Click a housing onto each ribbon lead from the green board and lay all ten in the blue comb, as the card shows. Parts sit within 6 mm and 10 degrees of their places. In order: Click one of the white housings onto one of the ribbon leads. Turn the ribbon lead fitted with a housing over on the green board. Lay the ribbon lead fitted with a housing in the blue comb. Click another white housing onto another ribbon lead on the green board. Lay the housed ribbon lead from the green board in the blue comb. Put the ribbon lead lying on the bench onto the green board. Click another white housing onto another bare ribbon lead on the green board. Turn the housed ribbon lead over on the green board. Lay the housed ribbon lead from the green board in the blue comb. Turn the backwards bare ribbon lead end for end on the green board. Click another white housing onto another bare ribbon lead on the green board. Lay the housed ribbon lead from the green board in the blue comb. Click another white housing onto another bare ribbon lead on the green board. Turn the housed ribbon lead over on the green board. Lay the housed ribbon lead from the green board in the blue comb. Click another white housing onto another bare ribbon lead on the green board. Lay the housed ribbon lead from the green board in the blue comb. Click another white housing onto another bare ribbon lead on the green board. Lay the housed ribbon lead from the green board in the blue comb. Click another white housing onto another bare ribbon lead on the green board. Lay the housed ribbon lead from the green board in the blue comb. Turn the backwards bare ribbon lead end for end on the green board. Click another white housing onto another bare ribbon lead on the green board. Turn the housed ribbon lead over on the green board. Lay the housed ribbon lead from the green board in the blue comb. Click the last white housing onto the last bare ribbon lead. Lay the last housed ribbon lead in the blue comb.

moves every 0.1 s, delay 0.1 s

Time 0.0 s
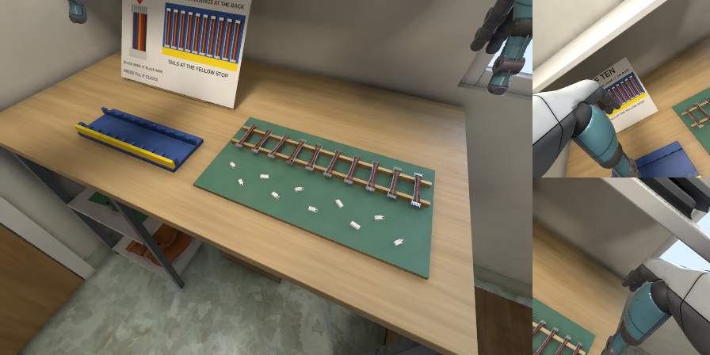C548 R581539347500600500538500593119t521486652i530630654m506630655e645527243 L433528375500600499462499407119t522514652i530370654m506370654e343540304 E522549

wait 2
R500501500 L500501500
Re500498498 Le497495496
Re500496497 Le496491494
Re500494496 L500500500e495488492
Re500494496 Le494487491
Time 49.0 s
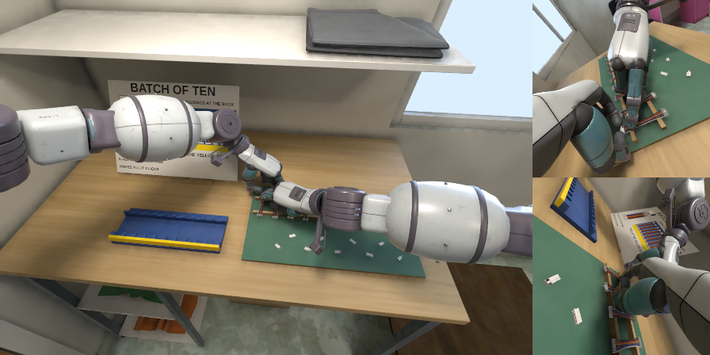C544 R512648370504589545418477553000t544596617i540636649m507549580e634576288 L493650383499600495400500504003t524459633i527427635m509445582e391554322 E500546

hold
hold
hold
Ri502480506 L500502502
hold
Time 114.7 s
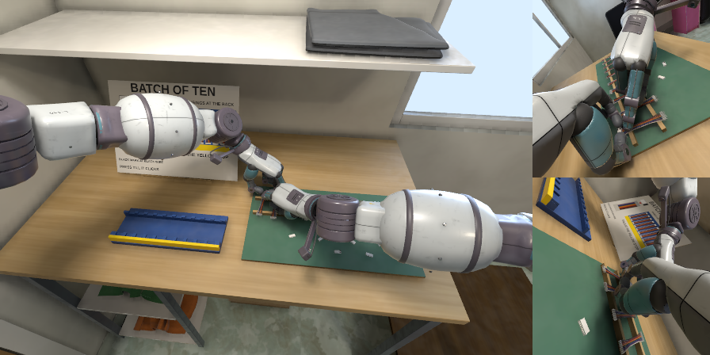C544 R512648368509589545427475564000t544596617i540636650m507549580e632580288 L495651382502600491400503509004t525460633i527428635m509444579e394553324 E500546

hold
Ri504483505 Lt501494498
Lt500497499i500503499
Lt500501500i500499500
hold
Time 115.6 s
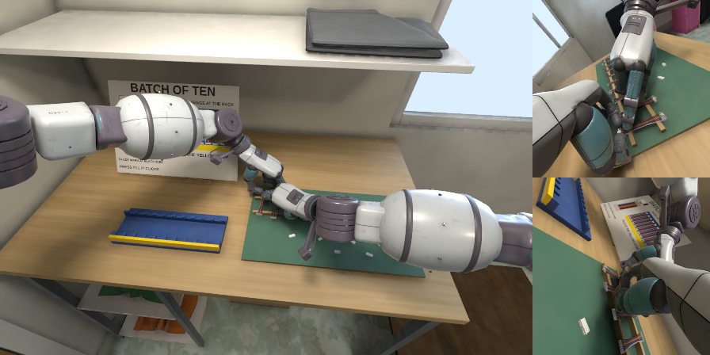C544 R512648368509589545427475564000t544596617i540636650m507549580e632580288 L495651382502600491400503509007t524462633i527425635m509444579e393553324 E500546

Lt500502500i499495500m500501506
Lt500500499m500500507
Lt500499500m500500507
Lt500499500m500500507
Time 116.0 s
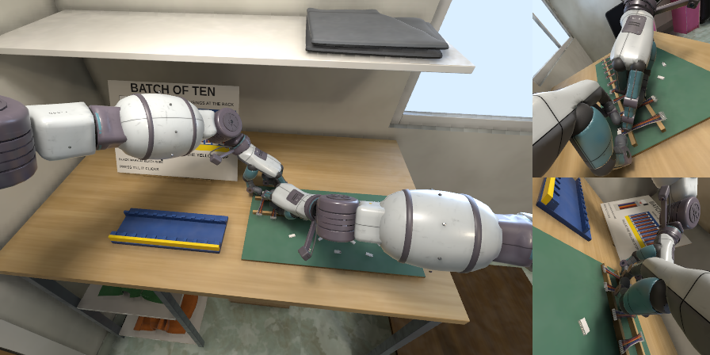C544 R512648368509589545427475564000t544596617i540636650m507549580e632580288 L495651382502600491400503509011t524463633i526421635m509444586e393553324 E500546

Lm500501506
L500502505499497499500m500501505
L501502510497494499500
L502503514496492498500
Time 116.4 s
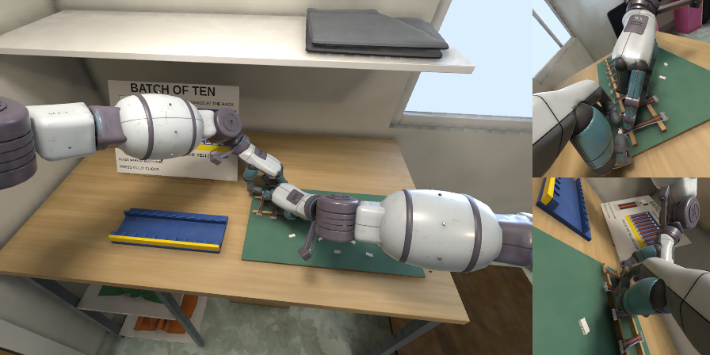C544 R512648368509589545427475564000t544596617i540636650m507549580e632580288 L495651384503599489400504505010t524463633i526420635m509446593e394553324 E500546

L502504514496491498500
L501504510497493498500
L501501505499497499500
Ri504484504
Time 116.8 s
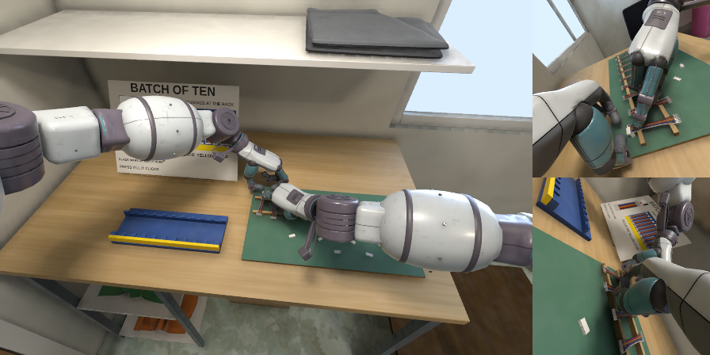C544 R512648368509589545427475563000t544596617i540636650m507549580e632580288 L496651387507599486400506496010t524463633i526420635m509446593e395556324 E500546

hold
hold
hold
hold
L500503502
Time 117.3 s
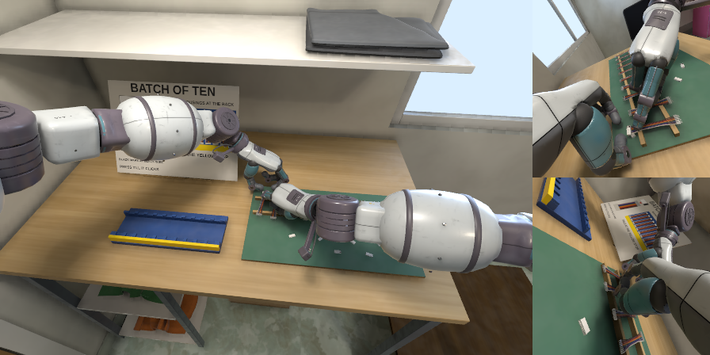C544 R512648368509589545427475564000t544596617i540636649m507549580e632580288 L496651387507599486400506496010t524463633i526420635m509446593e394555324 E500546

Ri504483505
hold
hold
hold
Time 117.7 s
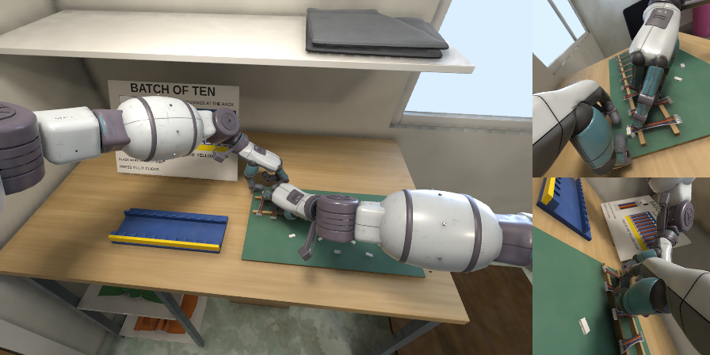C544 R512648368509589545427475564000t544596617i540636650m507549580e632580288 L496651387507599486400506496010t524463633i526420635m509446593e395556324 E500546

L499503502t500497500i500504500
R501516500 Lt500496500i501505500
R501517500 L499504502t500496500i501505500
L500504502t500497500i501505500e502498501
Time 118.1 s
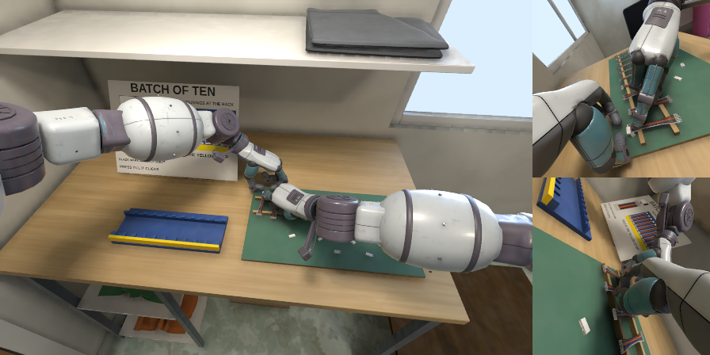C544 R512648368509589545427475564000t544596617i540636650m507549580e632580288 L495652387507599486400506496004t524460633i527425635m509446593e395556324 E500546

R502517500 L500505501t500498500i500505500
R502518501 L500504502500501500500t500497500i500505500
Ri505482505 L499505501t500497500i501505500
L499503500t500496500i501505500
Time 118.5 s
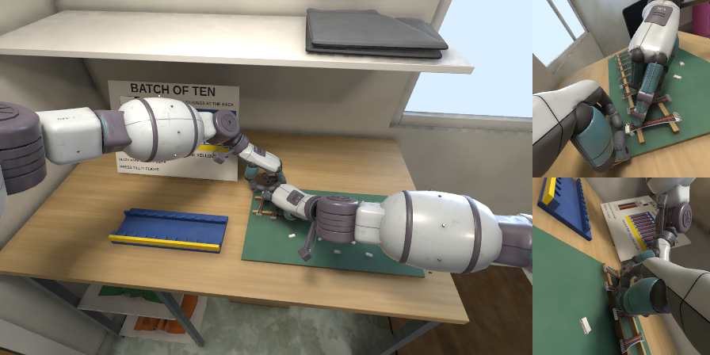C544 R512649368508589546427474563000t544596617i539637649m507549580e632581288 L495653387507599486400506496000t524456633i527431636m509446593e395556324 E500546

R502518502 L499503498t500496500
R502518503 L499503497t500496500
R502518504i505481505 L499503496t500496500i500501500
R502518505 L499504496t501496500
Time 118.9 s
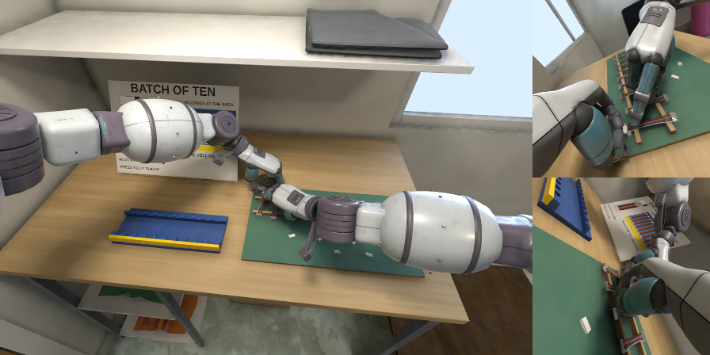C544 R512649368508589546427474563000t544596617i540637649m507549580e632581288 L495653386507599487400506497000t522452633i528434636m509446593e394556324 E500546

L499504497t502499499i500503499
R503518505 L499504497t503497498i501506497m500500497
Lt503495497i501508496m500501496
hold
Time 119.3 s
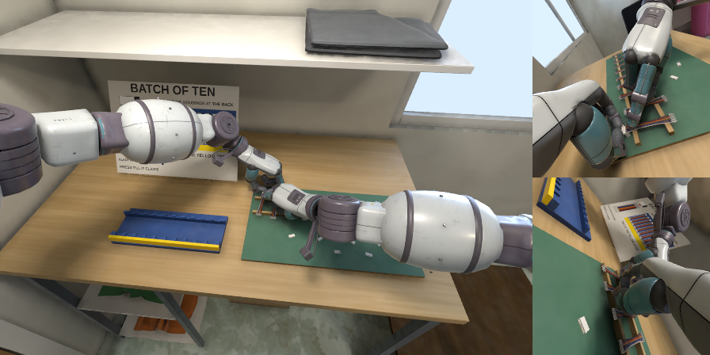C544 R512649369507589546426473562000t544596617i541636650m507549580e633580288 L495653385507599487400506497000t522450632i528434636m509446590e394556324 E500546

Lm500500496
Lm500500496
Lm500500496
Ri503483505 Lm500500496
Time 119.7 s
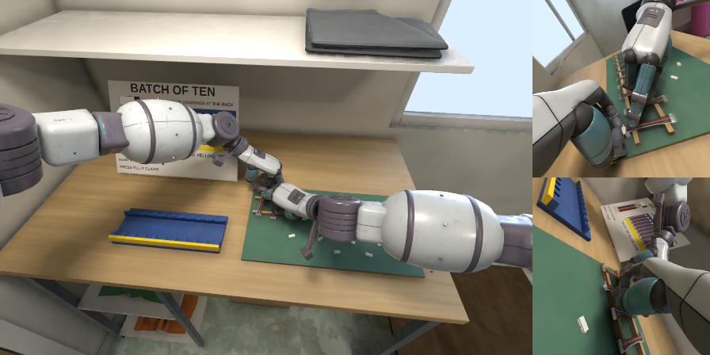C544 R512649369507589546426473562000t544596617i541636650m507549580e633580288 L495653385507599486400506496000t522450632i528435636m509446586e394556324 E500546

Lm500500496
L498504497m500500496
R502519504 Lm500500497
Ri502483504 L498504496m500499497
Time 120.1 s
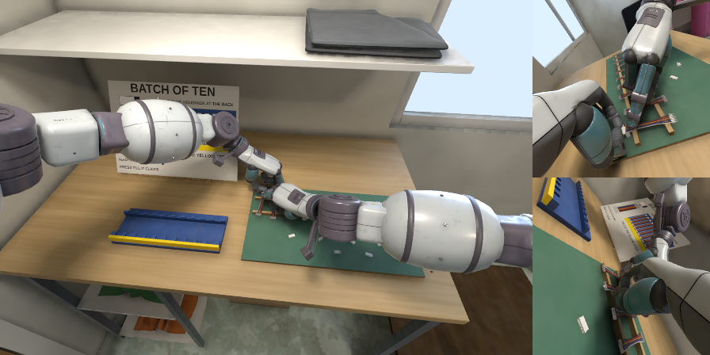C544 R512649369507589546426474562000t544596617i542636650m507549580e633580288 L495653385507599486400506496000t522449632i528435636m509446581e394556324 E500546

Lt503495498i501508496
Ri502484504 Lm500498499
Li501506497
R501515500
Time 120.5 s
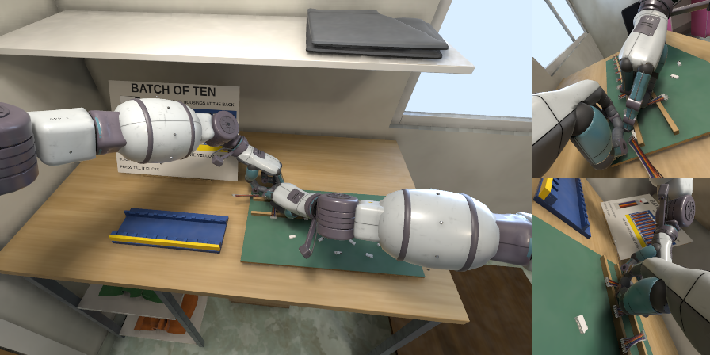C544 R513649370509589545427475563000t544596616i539635650m507549580e632581289 L495652384507599487400506496000t523450631i528436635m509444579e393555324 E500546

Ri505485504
Ri505486504
Rt500499501i506486504
L499513502499500500500
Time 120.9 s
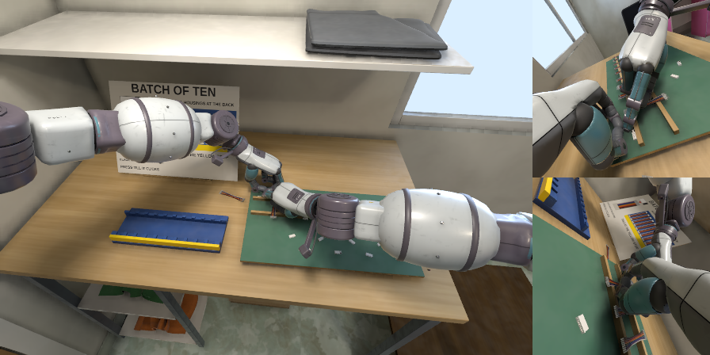C544 R513649370509589545427475564000t544597616i539635650m507549580e632581289 L495651385507599487400506496000t523450631i528436634m509444579e392555324 E500546

R501519500 L500513505
R500519497t501498502 L501512509
R500519496i507485505 L501512512
L501512513
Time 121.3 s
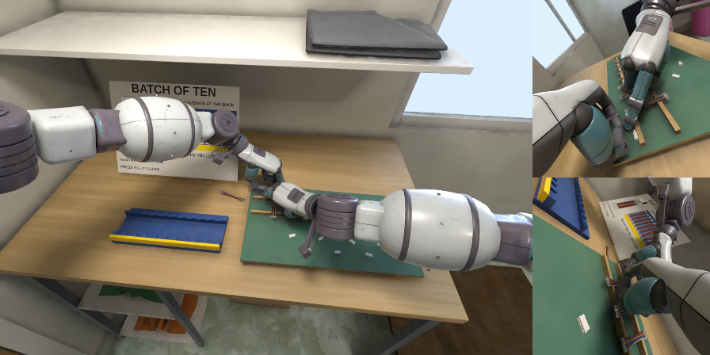C544 R513648370509589545428475565000t543597616i538637649m507549580e632581289 L496651386506599487400506496000t525450631i528436634m509444579e394555325 E500546

Rt502497503 L500512511
hold
Rt502496504i508483505
hold
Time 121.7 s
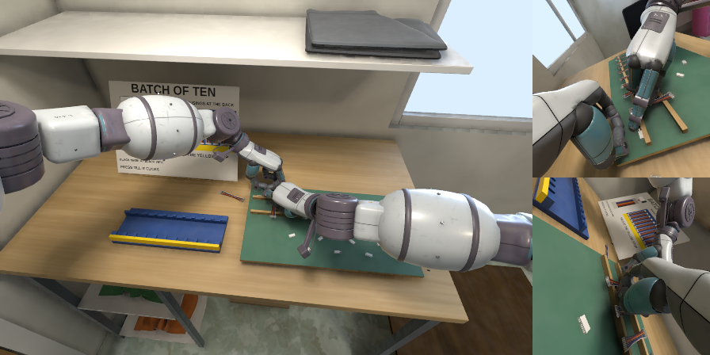C544 R513648370509589545429475565000t543597615i539638649m507549580e632581289 L496650387506599487400506496000t526450631i528436634m509444579e395555325 E500546

Rt502496505 L499513506
R499519498t503495505i509483505 L499512506
R499518499 L499510505e503502501
R498516500i509483504 L499508505
R498515500i509483504 L499506504
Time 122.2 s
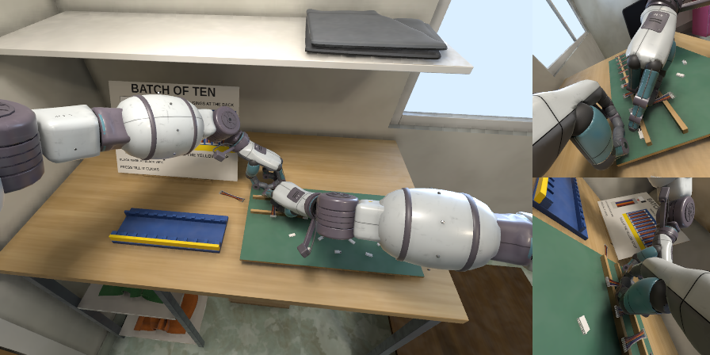C544 R513648370509589544429475565000t544596617i539637650m507549580e632581289 L496650387506599487400506496000t525450631i528436634m509444579e395554325 E500546

R498513501t502496503i509483504e491492515 L499504503
R498512501e491491515 L499501502
R498511501t501498501 L500499502
R498509501 L500498501
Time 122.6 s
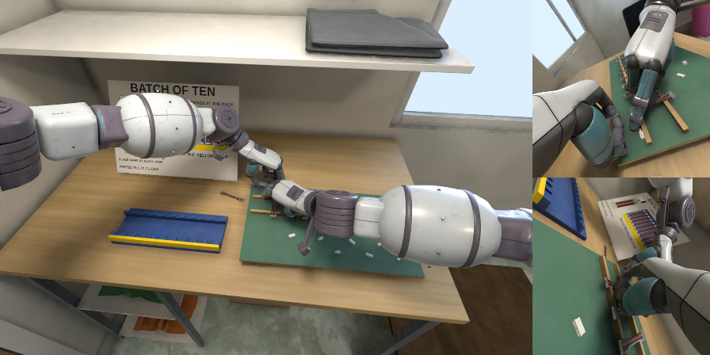C544 R512646370510589545428475565000t546593620i541634650m507549580e632579290 L496649387506599487400506496000t523450632i528436635m509444579e394553324 E500546

R498509501t499502498i506487503 L500497500
R497508501t498503497 L500496500
R498507502i505490502 L500494501
R498506502i505492502 L499492500
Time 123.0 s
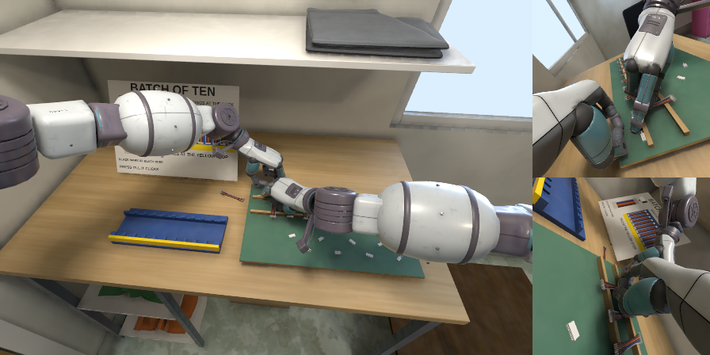C544 R512645370511589544427477565000t545594618i543630652m507549580e631578291 L496647386507599487400506496000t523450632i528436635m509444579e394552324 E500546

R499505502t500501499 L499488501
R499504502i504494501 L500485501t502497499i501504498m500499498e497488500
R500497502t500501500i504496501 L500484500t501501500i500501499m500500499e498486501
R501488501i500497501 L500484500i500500499m500501503
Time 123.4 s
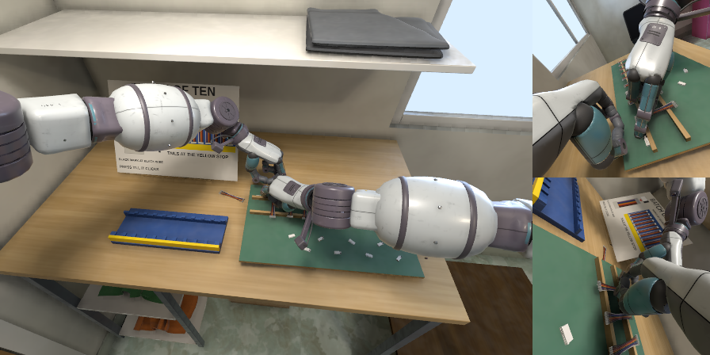C544 R511644371512590543427479565000t545595617i545627652m507549580e630576293 L496641386507599487400506496000t523450632i528435635m509443578e392547324 E500546

R502483500i498499500 L500489500m500502505
R504483499i496509498 Lm500501505
R514486494i495511497e512485494 Lm500501504
R525485491e521482485 L500502500i501501500
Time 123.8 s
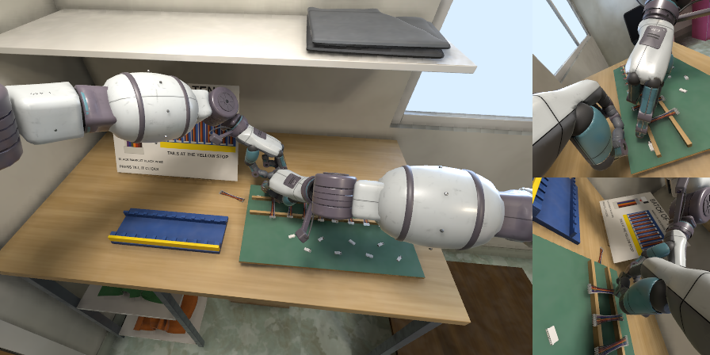C544 R513638370515590542426482565000t545596617i544630652m507549580e633571292 L496637386507599486400506496000t523451632i528434635m509445583e392546323 E500546

R534485487e528481476
R538487485e530482470
R539489485e529482468
R537491485e527483467
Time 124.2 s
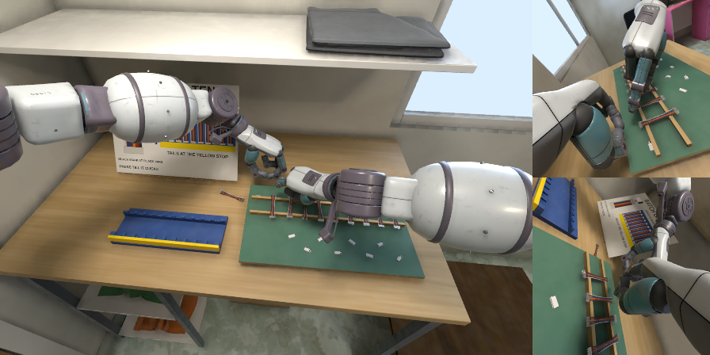C544 R527631365515590542426482564000t545596617i541636650m507549580e644563281 L496637386507599486400506496000t523451632i529435635m509446585e392546323 E500546

R530495488e520488473
R520497492e514491481 Li500502499
R510500496 Lt501499500
hold
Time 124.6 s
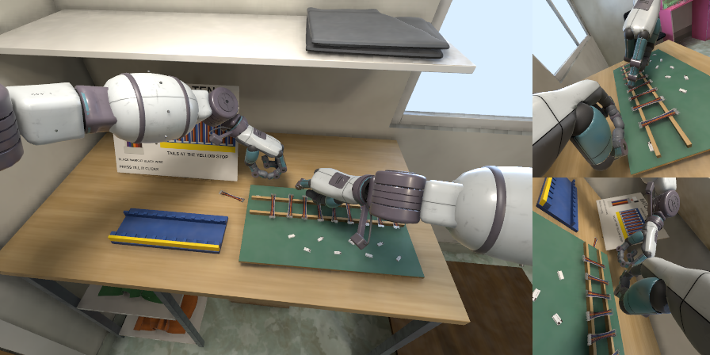C544 R538629361515590542426482564000t545596617i541636650m507549580e651559272 L496637386507599486400506496000t523451632i529435635m509446585e392546323 E500546

R500501500
hold
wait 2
L500501499
L500500498
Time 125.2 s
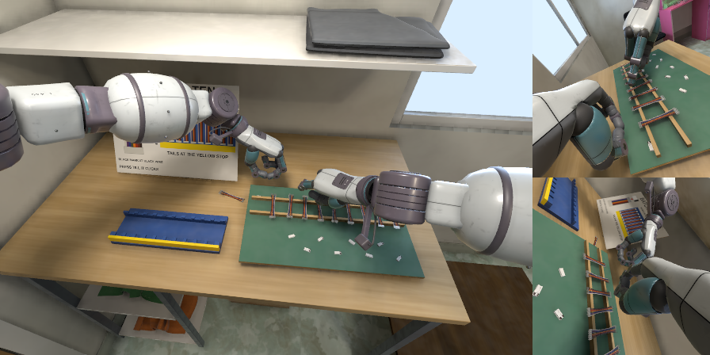C544 R538629361515590541426483565000t545596617i541636650m507549580e651559272 L496637386507599486400506496000t524451632i528435635m509446585e392546323 E500546

L500500498
hold
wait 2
R500500500 Lt501500501i500499502m500500501
Lt501511511i497486513m500500502
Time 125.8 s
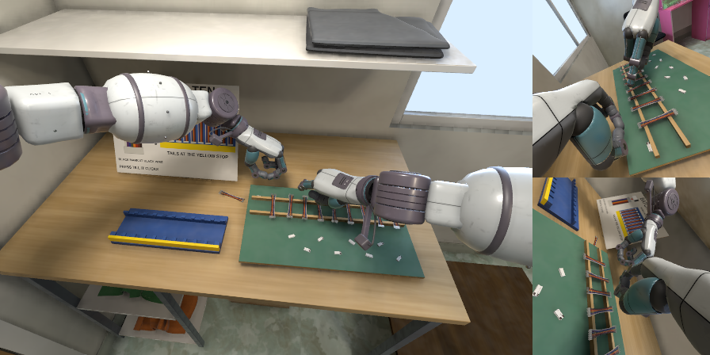C544 R538629361515590541426483565000t545596617i541636650m507549580e651559272 L496637386507599486400506496000t524452632i528435636m509446585e391546323 E500546

Lt499530520i494461520m500500504
Lt498549519i494444514m500500506
Lt496548508i497452502m500500506
Lt501529501i499475497
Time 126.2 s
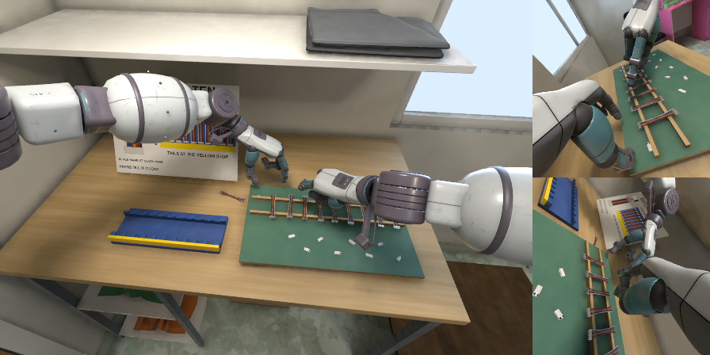C544 R538629361515590541426483565000t545596617i541636650m507549580e651559272 L496637386507599486400506496065t522498655i522379655m509446591e391546323 E500546

Lt500514498
Lt500507499
hold
L501500500500500501500t499497501i500501501
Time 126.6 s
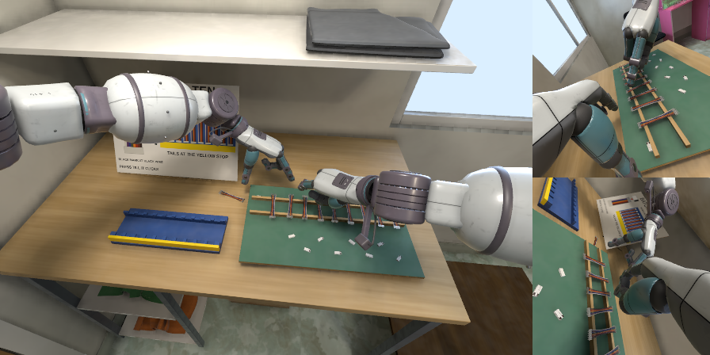C544 R538629361515590541426483565000t545596617i541636650m507549580e651559272 L496637386507599486400506496084t522513652i522371653m509446593e391546323 E500546

L502498499500497507500t500492501i500504501
L502496497499493515500t500489501i500507501
L501492493499486519500t500488500i500508501e521447510
L499492487498478519500t499489500i499507499e521436506
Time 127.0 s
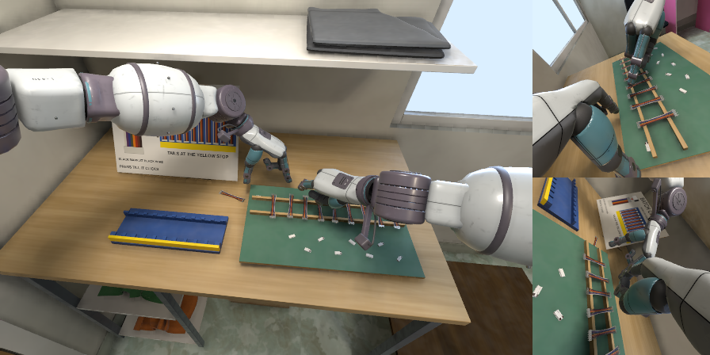C544 R538629360515590541426483565000t545596617i541636650m507549580e651559272 L496636384492598484402489486067t522501653i522383656m509446593e397534326 E500546

L497493483498473517500t499489500i499505498e523434503
L495495482498471514500t500489500
L493498482498470511500t500489500i500504499e518452497
L493497482499469508500t500489500i500507500e518454495
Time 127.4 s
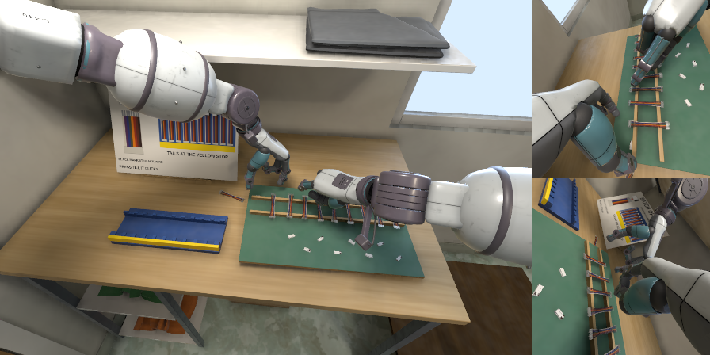C544 R538629361515590541426483565000t545596617i541636650m507549580e651559272 L493633377480595475419470450050t521488653i521388654m509446593e405510326 E500546

L494499482501471505500t500490500i500510500e523454494
L494500483503473503500t500491500i500511500e532451493
L495500484504475501500t500492500i500511500e528458492
L495500486505479500500t500492500i501511500e514474493
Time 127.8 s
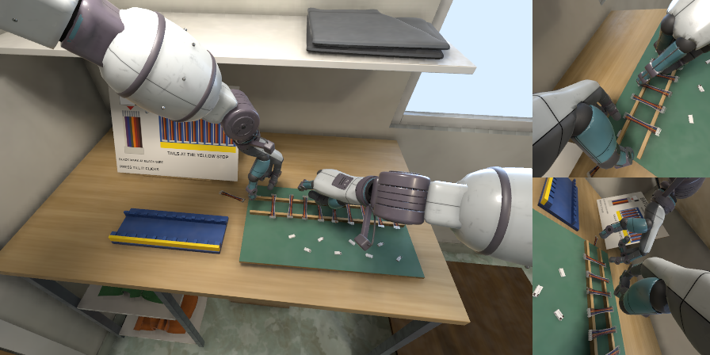C544 R538629360515590541426483565000t545596617i541636650m507549580e651559272 L491633370486595471445468423032t521476653i521402654m509446593e415492323 E500546

L495500488505482499500t500492500i501511500e497490495
L495503488506482499500t500491500i501511500e483506498
L496502488508481499500t500497500i501511500e467521499
L496505486511479499500t500497500i500504500e457540501
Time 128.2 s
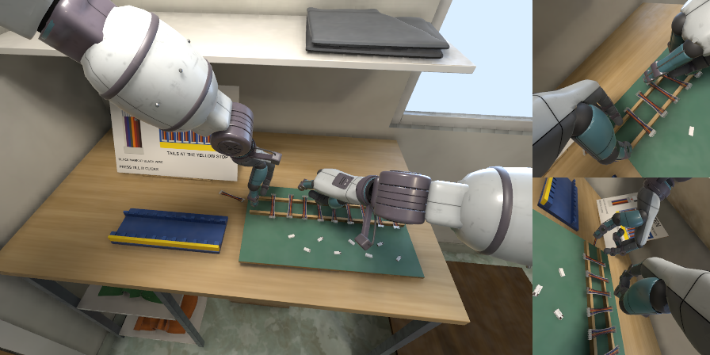C544 R538629361515590541426483565000t545596617i541636650m507549580e651559272 L490634365494597476467476409016t521467653i523415655m509446593e409492322 E500546

L496505487514479499500t500498500i500504500e453551501
L498505490517482499500t500497499m500500499e459558501
L499505493517488499500t500501500i500499500m500499500e471555501
L500502498511494499500t501500500i500501500e484533500
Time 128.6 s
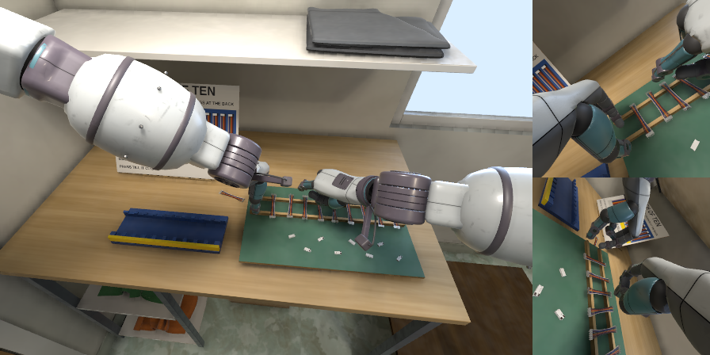C544 R538629360515590541426483565000t545596617i541636650m507549580e651559272 L489636361500600496491496401013t521465653i523418655m509446592e393513322 E500546

Lt501496499i501505499m500500499
L500502500t500501500i500499500m500501500
Lt500499500i500501500
Lt500496499i500503499m500500499
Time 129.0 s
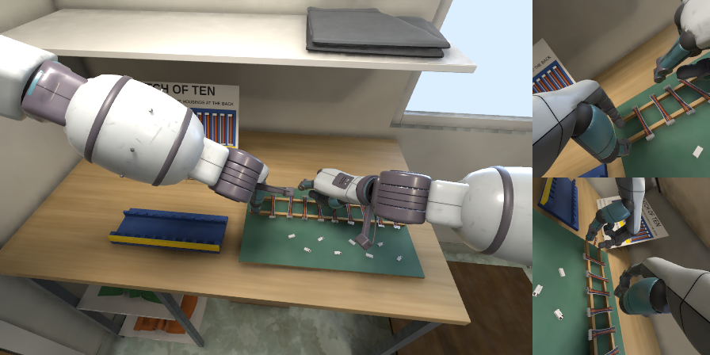C544 R538629360515590541426483565000t545596617i541636650m507549580e651559272 L489636361500600500492500400012t522465653i523419654m509446592e391516322 E500546

Lt500491498i501509498m500501496
Lt500502500i500498500m500500501
Li499495501
Lt500505502i499495502
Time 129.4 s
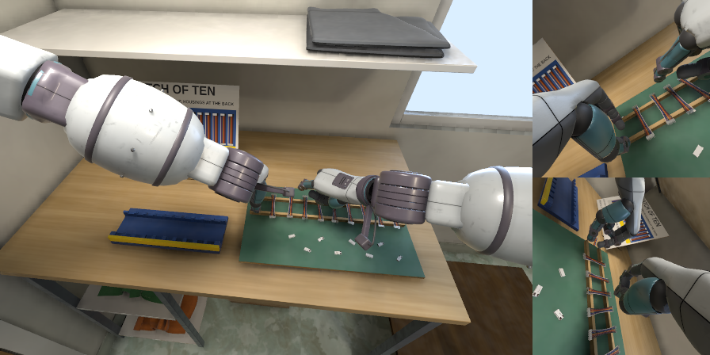C544 R538629360515590541426483565000t545596617i541636650m507549580e651559272 L489636361500600500492500400009t522463652i523421654m509446592e392516322 E500546

hold
L500503500
L500511500500499500500e493521500
L499518500e491531500
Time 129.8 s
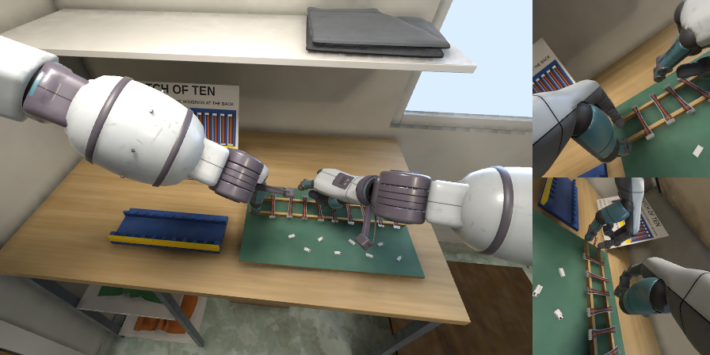C544 R538629361515590541426483565000t545596617i541636650m507549580e651559273 L489638361500600500492500400012t522465654i523419655m509446593e391519322 E500546

L499518500
L499514501
L501508501e498512500
L501506500e496514499
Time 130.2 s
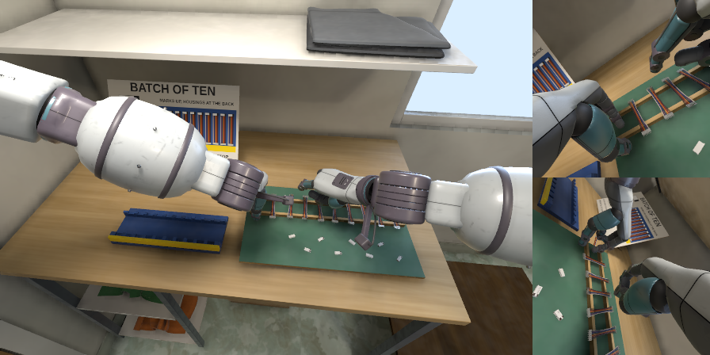C544 R538629360515590541426483565000t545596617i541636650m507549580e651559272 L488644361500600500493500400011t522465654i523419655m509446593e389527322 E500546

L500503500
hold
hold
hold
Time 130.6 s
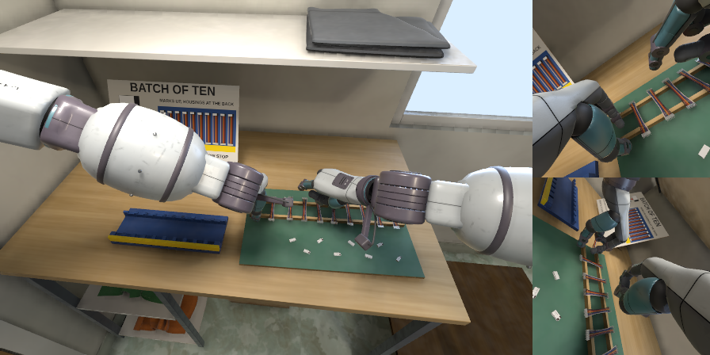C544 R538629360515590541426483565000t545596617i541636650m507549580e651559272 L488645361500600500493500400011t522465654i523419655m509446593e389529322 E500546

hold
hold
L500499500
hold
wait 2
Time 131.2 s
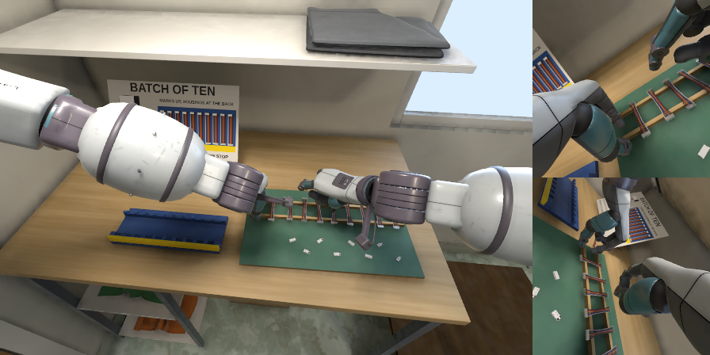C544 R538629360515590541426483565000t545596617i541636650m507549580e651559272 L488644361500600500493500400011t522465654i523419655m509446593e388529322 E500546

Lt500495500i501504500
Lt500493500i501506500
Lt500493500i501507500
Lt500494500i501506500
Lt500495500i501506500
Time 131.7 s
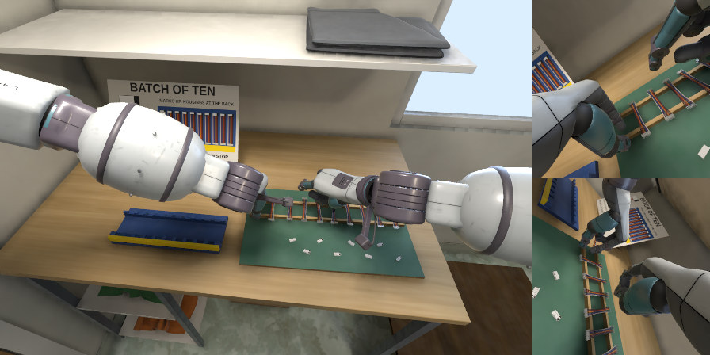C544 R538629360515590541426483565000t545596617i541636650m507549580e651559272 L488644361500600500493500400000t522457654i524427655m509446593e388529322 E500546

Lt500495500i501506500
Lt499495500i500506500
Lt499494500i500505500
Lt500494498i501507498m500500499
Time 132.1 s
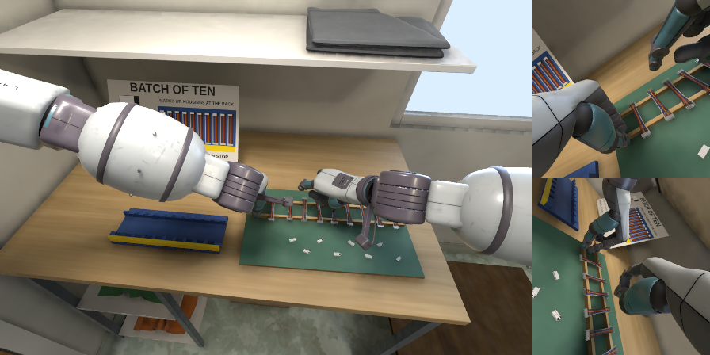C544 R538629360515590541426483565000t545596617i541636650m507549580e651559272 L489644361500600500493500400000t521452654i525433656m509446593e388529322 E500546

Lt501486495i502514495m500500497
Lt501489496i502511496m500501496
Lt501492498i501507498m500500496
Lt501496499i501503499m500500496
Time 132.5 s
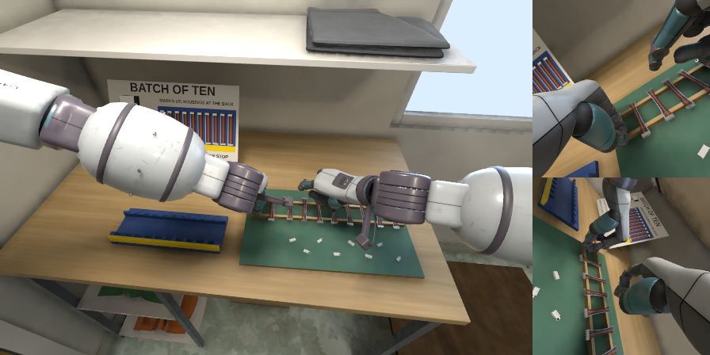C544 R538629360515590541426483565000t545596617i541636650m507549580e651559272 L489644361500600500493500400000t521450653i525435655m509447589e388529322 E500546

Lm500500496
Lt501497499i501503499m500500496
Lm500499498
hold
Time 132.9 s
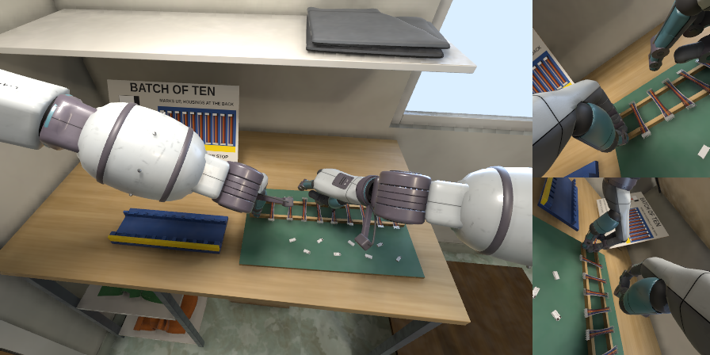C544 R538629360515590541426483565000t545596617i541636650m507549580e651559272 L488644361500600500493500400000t521450653i525434655m509445584e388529322 E500546

hold
Lm500500501
Lt500497498
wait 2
Lt500497499
Lt500497499i500502499
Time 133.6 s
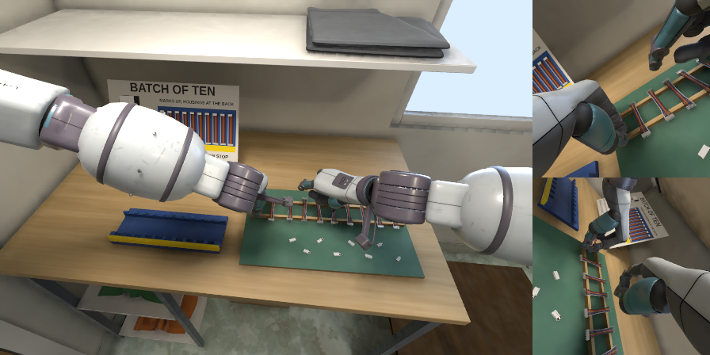C544 R538629360515590541426483565000t545596617i541636650m507549580e651559272 L488644361500600500493500400000t521451653i526434655m509446585e388529322 E500546

Lt500502500i499497500m500500502
Lt500510500i499489501m500500506
Lt500513500i498485500m500500507
Li499489500
hold
